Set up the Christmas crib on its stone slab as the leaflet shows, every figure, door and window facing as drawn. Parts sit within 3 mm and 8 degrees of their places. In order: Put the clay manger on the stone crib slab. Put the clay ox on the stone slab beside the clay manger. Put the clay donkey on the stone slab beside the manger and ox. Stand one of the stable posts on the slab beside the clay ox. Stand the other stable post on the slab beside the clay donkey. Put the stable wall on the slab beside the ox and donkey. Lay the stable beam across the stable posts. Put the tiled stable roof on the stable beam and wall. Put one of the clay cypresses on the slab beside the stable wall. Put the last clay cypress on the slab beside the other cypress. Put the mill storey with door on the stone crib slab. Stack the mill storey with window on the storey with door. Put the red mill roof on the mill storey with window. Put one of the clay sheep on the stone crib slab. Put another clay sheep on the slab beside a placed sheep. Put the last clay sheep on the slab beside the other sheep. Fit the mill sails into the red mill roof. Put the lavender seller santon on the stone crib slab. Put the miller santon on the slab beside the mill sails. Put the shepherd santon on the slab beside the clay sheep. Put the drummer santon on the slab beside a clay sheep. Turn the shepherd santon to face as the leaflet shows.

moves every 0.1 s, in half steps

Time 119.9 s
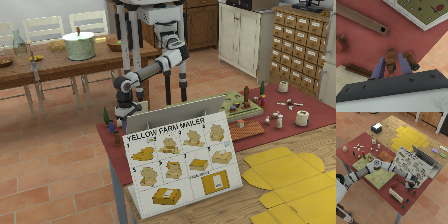C527 R442695590500600500456500410036e506624652

hold
hold
R499500498500500500464
hold
R500500500
hold
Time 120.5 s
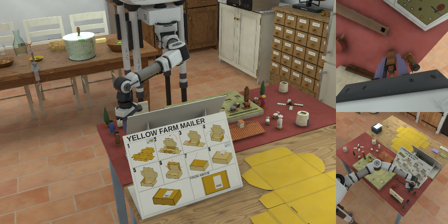C527 R442695590500600499456500410018e506624652

hold
hold
R500496500
R500490500
R500482500
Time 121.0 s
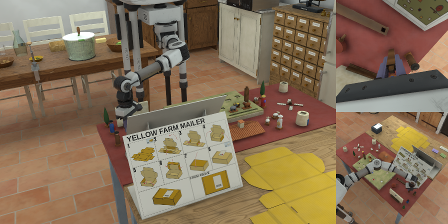C527 R442694590500600499456500410017e506623652

R500474500
R500476500
R500486500
hold
hold
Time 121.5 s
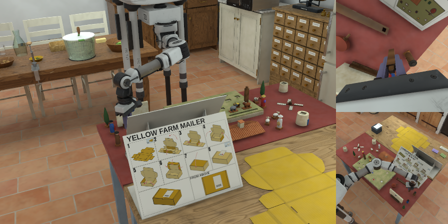C527 R442690590500600499456500410017e506621653

R506482503500498500500
R515464508500496500500
R540458519501494502500
R563468532501492502500
R584480541500486500500
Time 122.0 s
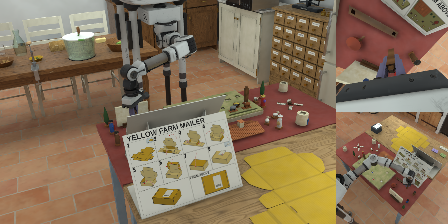C527 R452683595500600499461499408017e516616656

R594490547502484499500
R599496549502482499500
R599498549502480499500
R599498549502478499500e588490557
R597498550503478501500
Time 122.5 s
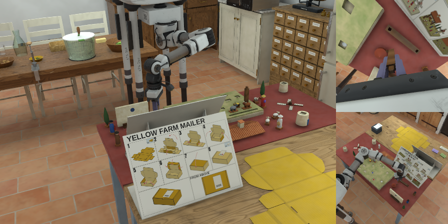C527 R478681607500600499478499403017e540611668

R597498550500478500500
R597498550500476500500
R599498549502476499500
R599498549502476499500
R597498550502476499500
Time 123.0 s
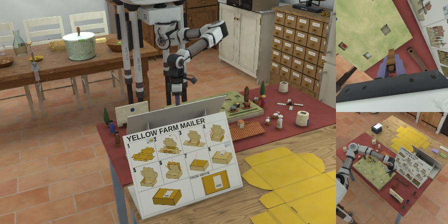C527 R504681620501600499499499400017e558607687

R596496548500476500500
R596496548500476500500
R596498548500476500500
R599498549502478499500e536498583
R599498549502480499500
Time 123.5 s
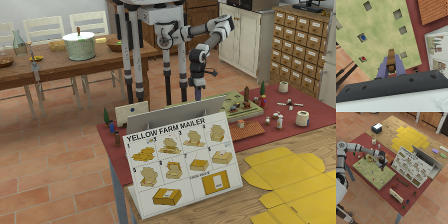C527 R529680633501600500520500402017e570605709

R598498547500480500500
R596498548500482500500
R596500548500484500500
R593502546501486497500
R577510538501488497500
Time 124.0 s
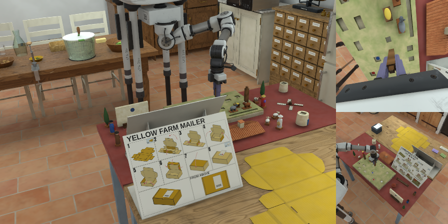C527 R554680645501600500535499406017e575605730

R558518528500492500500
R534528516
R515532508
R503522501
hold
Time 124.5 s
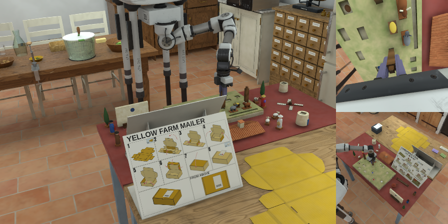C527 R560687648501600500537499407017e577608735

hold
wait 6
R501504502502500499500
R499508503
R498510501
R500510500
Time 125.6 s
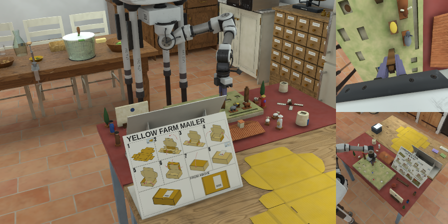C527 R560688648501600500537500407017e577608734

R500510500
R500510500
R500510500
R500508500
hold
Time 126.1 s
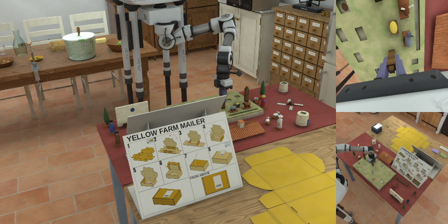C527 R560690648501600500537500407017e577609734

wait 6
R500502500500500500511
hold
hold
hold
hold
hold
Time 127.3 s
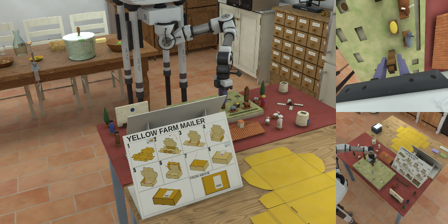C527 R560690648501600500537500407028e577609734

R500488500
R499466498e497488504
R500440500e494476506
R500418500e491462512
R496404500500508500504e487456509
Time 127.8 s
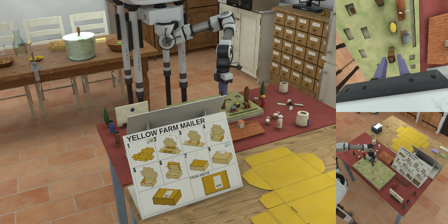C527 R560679648501600500537500407028e576604735

R485396497500526500500e489466506
R460406492502544499500e498496492
R430428488502556499500e500506475
R406458485501566502500
R395482482501574502500
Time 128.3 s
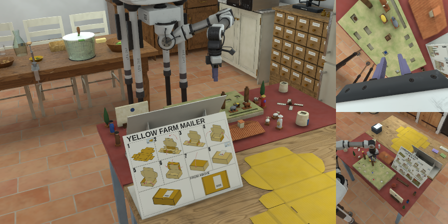C527 R547658646502600500497500400032e574601732

R393500483501578502500
R397508482501580502500
R403512484501580502500
R406514485501580502500
R408514486500580500500
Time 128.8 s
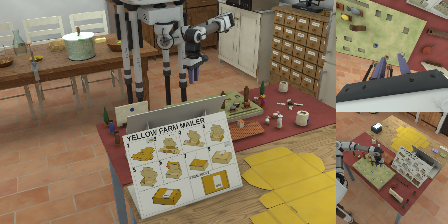C527 R520660642501600500432501427032e572604716

R411514487498578501500e484526432
R411514487499578503500
R411514487501580502500e469506430
R410514485500580500500
R410512485498578501500
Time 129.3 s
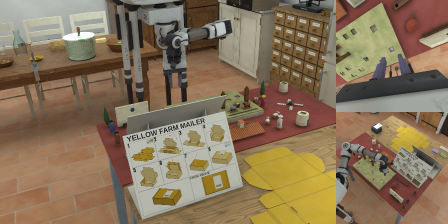C527 R497663638501600500400501491032e565607697

R408514486499578503500
R406516485501580502500
R400518483500580500500
R395518482498578501500
R391518484498576501500
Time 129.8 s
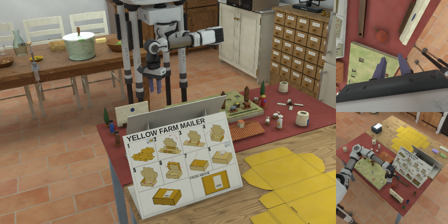C527 R471668634500600500420500560032e551612677

R390518482498572501500
R396520483498562501500
R403524484500550500500
R425530488500536500500
R455538492498520501500
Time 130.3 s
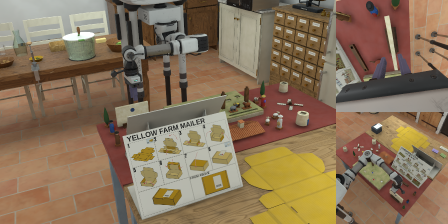C527 R446674630500600500460500592032e530616662

R480534497
hold
R500504500500500500500
hold
R500500500
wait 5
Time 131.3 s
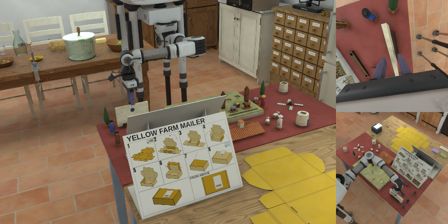C527 R443678630500600500463500593032e528619660

R501522502
R501542502
R501550502
R500542500
R501534502
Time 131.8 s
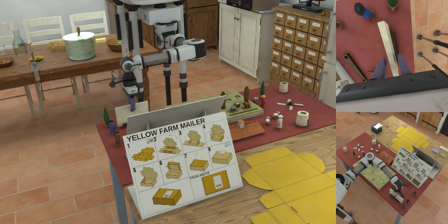C527 R443687630500600500463500593032e528623660

R500526500
R500514500
hold
hold
R500500500501500502468
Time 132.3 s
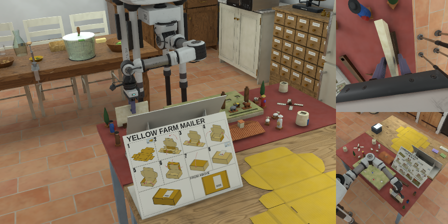C527 R443690630500600500463500593032e528624660

hold
R500500500500500500500
hold
hold
hold
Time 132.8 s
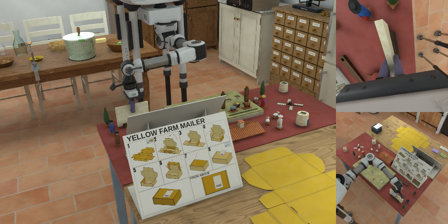C527 R443690630500600500463500593012e529625660

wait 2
R500498500
R500490500e500502500
R500478500
R500466500
R500460500
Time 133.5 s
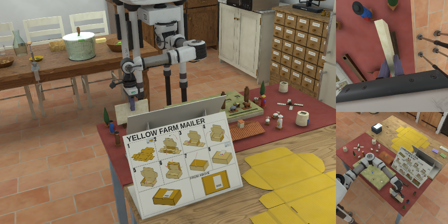C527 R443686630499600500463500593012e529623660

R500472500
R500488500
hold
hold
R508480498
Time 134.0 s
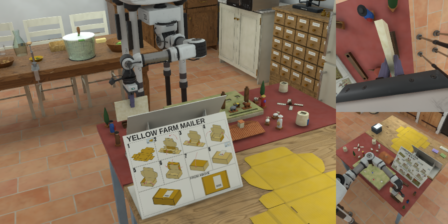C527 R443683630500600500463500593012e529622660

R520460496
R547450491
R575454487
R595462483
R606466482
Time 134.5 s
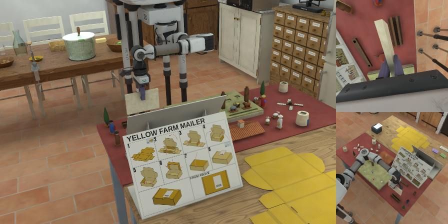C527 R461671627499600500463500593012e540617667

R609470480
R612472481
R612472481
R611470479e551500552
R610470482
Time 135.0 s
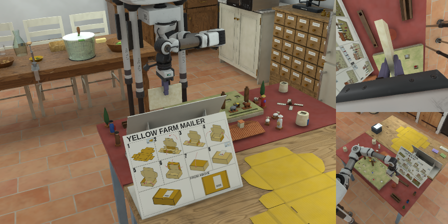C527 R490664622499600500463500593012e555615681

R611472483
R611472486
R611470488
R611470490
R613470494
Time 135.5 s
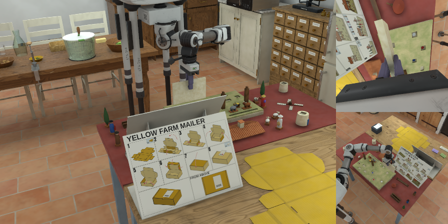C527 R519656618499600500463500593012e564613694

R614472500
R614472505e518472547
R612474510e516464551
R611474516e516478546
R611476524
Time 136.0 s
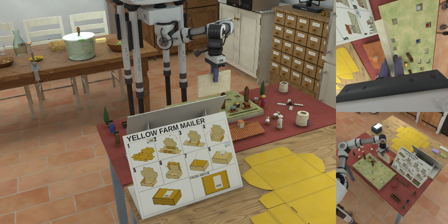C527 R548649621499600500463500593012e570608706

R609476530
R607480538
R605488543
R603504544
R598524543
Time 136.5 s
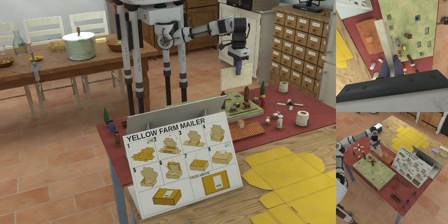C527 R576647631499600500463500593012e574608718

R577558534
R553586523
R526604511
R508608502
R497596499
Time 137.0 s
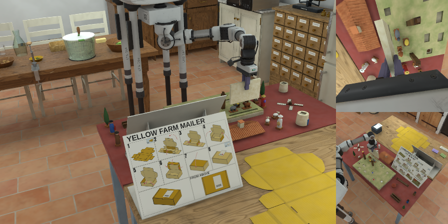C527 R586671635499600500463500593012e578620724

R497578499
R498558501
R498542501
R500522500
hold
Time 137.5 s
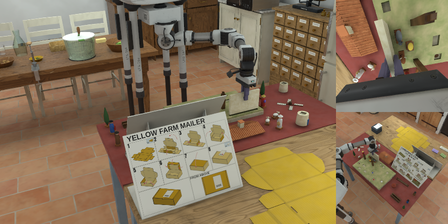C527 R586683635500600500463500593012e578627725

R500500500
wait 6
R500502500
R500508500
R500510500
R500510500
R500508500
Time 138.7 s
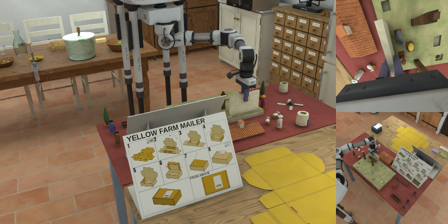C527 R586684635499600500463500593012e578628725

R500508500
R500506500
R500506500
hold
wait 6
R500502500500500500510
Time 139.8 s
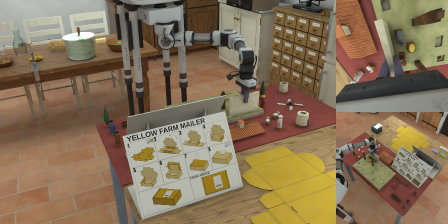C527 R586686635500600500463500593012e578628725

hold
hold
hold
hold
hold
R500488500
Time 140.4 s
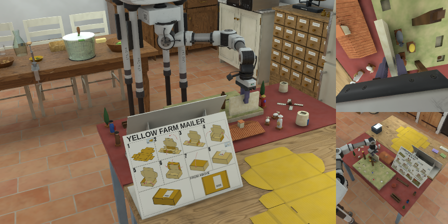C527 R586686635499600500463500593022e578628725

R500468500
R499444498
R497424499
R481416494500500500516
R457420483
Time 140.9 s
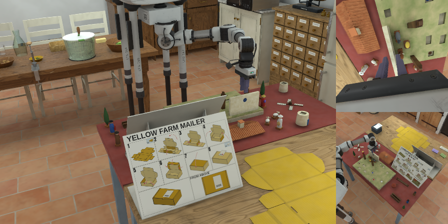C527 R583669634500600500463500593022e578621724

R429442470502498499500
R412474463
R401502460500498500500e490506456
R401518460e489514454
R401526460498498501500
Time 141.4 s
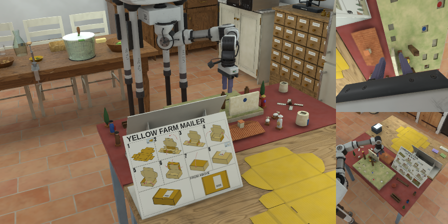C527 R559666624500600500461500592038e575618714

R401530460500496500500
R401530460
R403530459501498502500
R404530461499498503500
R402530462498498501500
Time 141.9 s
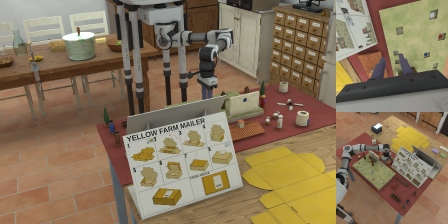C527 R534674614500600500459500591038e569620699

R402532462498498501500
R401532460500498500500
R404532461500496500500
R404532461
R402530462
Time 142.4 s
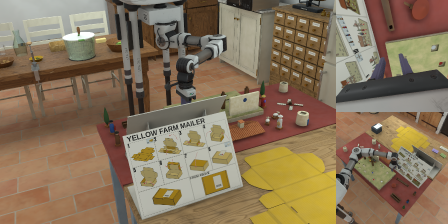C527 R508682604500600500457500590038e558624682

R402530462500498500500
R402532462
R402532462498498501500
R408534463
R419536468
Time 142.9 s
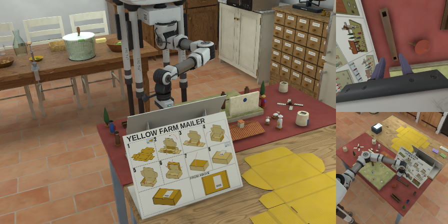C527 R483691594500600500455500589038e540628667

R439540476
R466544487
R487536493
hold
R500502500
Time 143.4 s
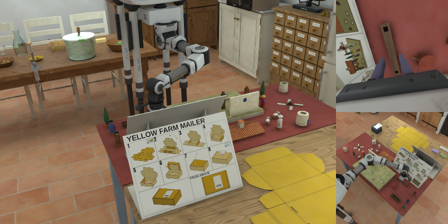C527 R476699591499600500455500589038e533632662

hold
hold
hold
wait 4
R500516500
R498532501
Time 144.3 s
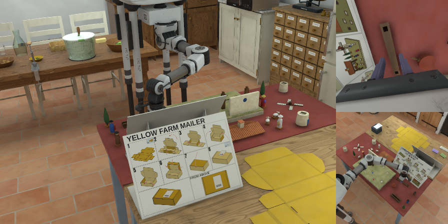C527 R476701592499600500455500589038e533633662

R498538501
R500532500
R500526500
R500520500
hold
